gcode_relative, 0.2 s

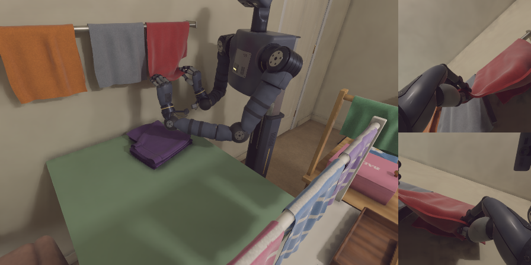R 359 -188 1144, 60 -69 41, -20 36 91, 0, tips 16 38 125, 22 51 126, 2 47 125, -12 47 122, -28 49 110. L 510 -86 1145, 30 -86 41, 21 -36 -91, 0, tips 13 -42 125, 22 -53 126, 1 -50 127, -12 -47 122, -28 -49 109. Base. Camera 697 869 1441, -33 -78 -53, -93 38 3

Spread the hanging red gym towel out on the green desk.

T2 G91 G1 X0.1 Y0.7 Z-0.5
